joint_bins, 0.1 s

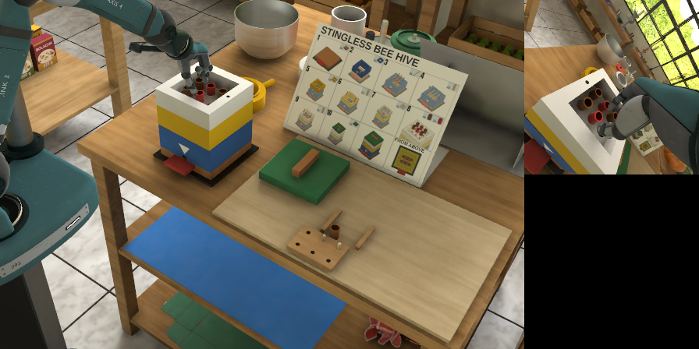R joints -87 21 109 9 -14, 84 577 231, 15 7 -99, -14 99 5, 21, tips 15 21 124, 15 72 126, 6 43 74. Torso joints 708. Base. Camera 904 -393 1053, -41 63 -66, 82 57 4

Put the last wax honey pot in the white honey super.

131 127 127 130 127 65 128 128 128 128 128 128 128 128 128 128 128 128 128
